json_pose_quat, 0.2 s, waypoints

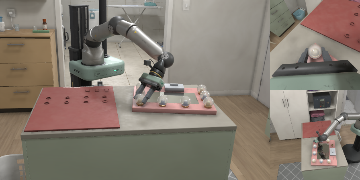R 742 -181 53, 4 -70 -71, -100 -7 2, 44. Base. Camera 1679 -988 563, -72 60 -35, 63 78 3
{"arm": {"position": [0.742, -0.181, 0.053], "rotation": [0.265, 0.679, -0.628, 0.274], "gripper": 0.044}, "base": [0.000, 0.000, 0.000]}

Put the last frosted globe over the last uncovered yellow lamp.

{"arm": {"position": [0.741, -0.181, 0.053], "gripper": 0.033}}
